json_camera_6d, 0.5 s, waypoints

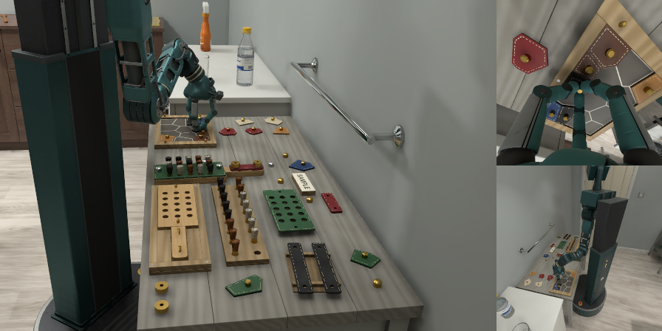R -155 -129 1518, -5 90 43, -96 7 -26, 8, tips 0 -10 151, 10 6 151, -13 8 152. Base. Camera 576, 5 -90 -43
{"arm": {"position": [-0.155, -0.129, 1.518], "rotation": [0.264, 0.426, -0.865, -0.964, 0.074, -0.257], "gripper": 0.008, "thumb": [0.000, -0.010, 0.151], "index": [0.010, 0.006, 0.151], "middle": [-0.013, 0.008, 0.152]}, "base": [0.000, 0.000, 0.000]}

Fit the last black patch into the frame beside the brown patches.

{"arm": {"position": [-0.151, -0.125, 1.516], "rotation": [0.250, 0.426, -0.870, -0.967, 0.064, -0.247], "gripper": 0.000, "thumb": [0.000, -0.009, 0.150], "index": [0.009, 0.005, 0.150], "middle": [-0.011, 0.006, 0.151]}, "base": [0.000, 0.000, -0.001]}
